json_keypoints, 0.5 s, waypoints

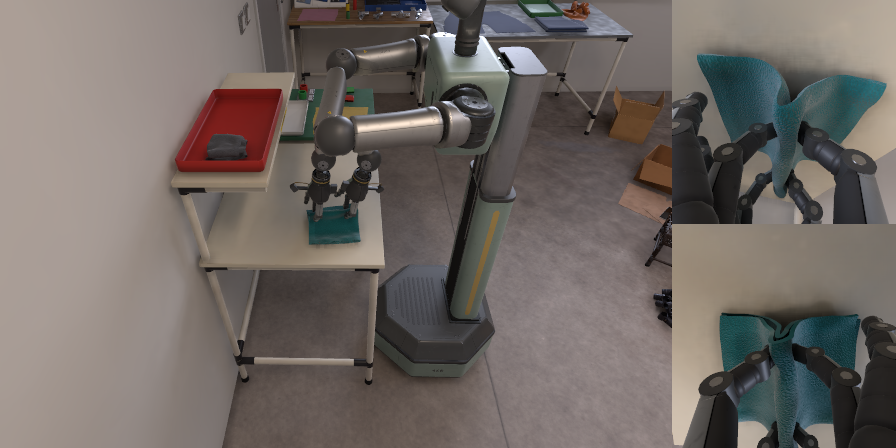R 496 120 64, 16 0 -99, 21 -98 3, 4, tips 0 -12 144, 23 78 145, 0 10 146, -23 89 140. L 391 98 62, 31 -4 -95, -18 98 -10, 5, tips 0 17 144, 23 -78 145, 0 -6 146, -23 -84 143. Base. Camera 366 1243 1039, 4 -74 -67, -100 -3 -2
{"right": {"points": [477.5, 120.0, 182.9, 493.8, 132.0, 64.0, 498.9, 108.1, 64.8], "thumb": [0.0, -12.0, 144.5], "index": [23.0, 78.4, 145.2], "middle": [0.0, 10.2, 146.1], "ring": [-23.0, 88.8, 140.2]}, "left": {"points": [353.8, 102.7, 176.3, 388.7, 109.9, 61.0, 393.0, 85.8, 63.5], "thumb": [0.0, 16.6, 143.8], "index": [23.0, -77.7, 145.3], "middle": [0.0, -5.7, 146.3], "ring": [-23.0, -84.3, 142.9]}, "base": [0.0, 0.0, 0.000]}

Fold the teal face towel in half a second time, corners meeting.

{"right": {"points": [478.9, 110.9, 197.7, 495.0, 130.2, 79.9, 498.4, 110.3, 78.8], "thumb": [0.0, 12.1, 131.5], "index": [23.0, 78.3, 145.3], "middle": [0.0, -25.2, 123.5], "ring": [-23.0, 89.4, 140.2]}, "left": {"points": [354.1, 106.4, 192.0, 389.3, 113.9, 77.1, 391.7, 94.1, 78.3], "thumb": [0.0, -5.7, 132.9], "index": [23.0, -78.1, 145.2], "middle": [0.0, 29.4, 122.0], "ring": [-23.0, -88.1, 140.1]}, "base": [-0.1, 0.1, 0.000]}
